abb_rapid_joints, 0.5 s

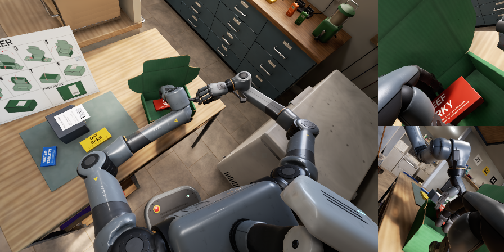R joints 37 67 -56 73 -25 69 72, 545 -217 899, 3 54 -84, 5 84 54, 26, tips 17 25 123, 25 68 124, 6 68 125, -14 68 121. L joints 55 25 -63 98 26 -84 72, 589 -57 895, -1 0 -100, -100 8 1, 49, tips 17 -11 124, 26 -77 125, 6 -76 125, -15 -74 121. Torso joints 630. Base. Camera 172 162 1645, 32 -32 -89, -35 -91 20
T_ROB_R: MoveAbsJ [36.6,66.7,-55.7,72.9,-24.7,69.2,72.5], vmax, fine, tool0;
T_ROB_R: g_MoveTo 26.1;
T_ROB_R: Set_thumb [17.0,25.4,123.2];
T_ROB_R: Set_index [25.5,68.1,124.3];
T_ROB_R: Set_middle [5.6,67.8,124.6];
T_ROB_R: Set_ring [-14.5,68.3,121.1];
T_ROB_L: MoveAbsJ [55.3,24.8,-63.2,97.9,25.9,-83.8,71.6], vmax, fine, tool0;
T_ROB_L: g_MoveTo 49.0;
T_ROB_L: Set_thumb [16.7,-11.1,123.6];
T_ROB_L: Set_index [26.3,-77.4,124.5];
T_ROB_L: Set_middle [5.6,-75.7,124.9];
T_ROB_L: Set_ring [-15.0,-74.4,121.1];
Set_torso [629.8];
Set_base [0.0,0.0,0.0];

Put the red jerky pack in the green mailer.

T_ROB_R: MoveAbsJ [36.5,66.7,-55.7,73.0,-24.7,69.2,72.4], vmax, fine, tool0;
T_ROB_R: Set_thumb [17.0,24.9,123.3];
T_ROB_R: Set_index [25.3,68.3,124.3];
T_ROB_R: Set_middle [5.6,68.1,124.6];
T_ROB_R: Set_ring [-14.9,68.9,121.2];
T_ROB_L: MoveAbsJ [51.5,20.9,-68.7,89.3,19.9,-75.2,74.5], vmax, fine, tool0;
T_ROB_L: g_MoveTo 34.2;
T_ROB_L: Set_thumb [16.7,-28.6,121.1];
T_ROB_L: Set_index [26.3,-71.4,123.5];
T_ROB_L: Set_middle [5.6,-67.0,123.0];
T_ROB_L: Set_ring [-15.1,-71.1,120.8];
